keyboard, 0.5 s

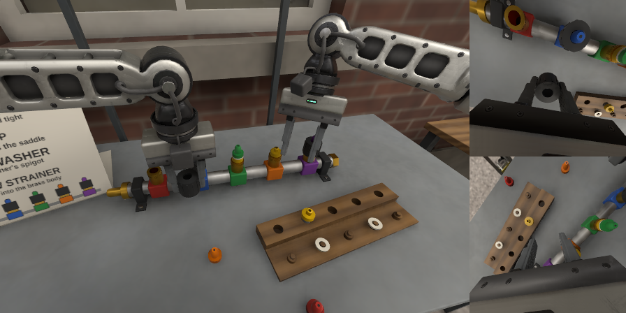R 132 272 332, -14 95 -29, -91 0 42, 45. L -91 304 276, 0 100 0, 97 0 25, 40. Base. Camera 1247, 0 65 76, 100 0 0

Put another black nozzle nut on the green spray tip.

R> d79 f27 s35 i10 q16 l3 L> d69 r47 w78 q53 x6
